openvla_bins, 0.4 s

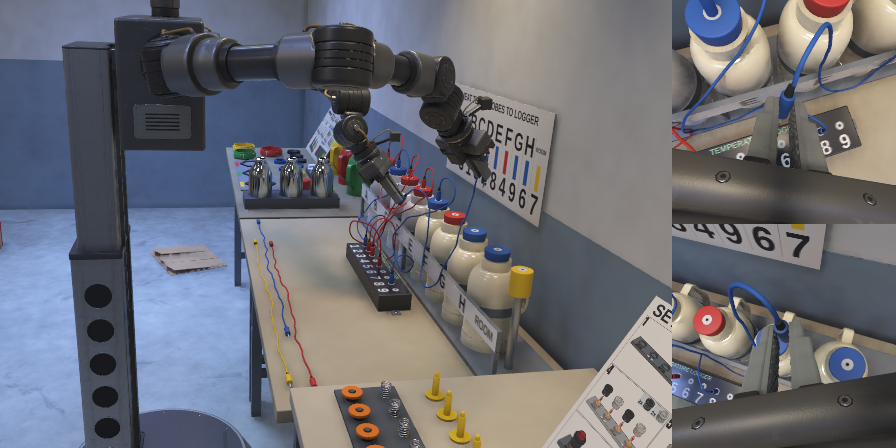R 317 -113 1429, 52 58 62, 64 22 -74, 11. L 159 -69 1690, 59 79 16, -28 39 -88, 11. Base. Camera 1460, 5 -95 -31

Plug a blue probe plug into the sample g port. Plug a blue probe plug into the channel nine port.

121 141 155 143 137 124 0 143 170 74 106 120 105 0 128 128 128
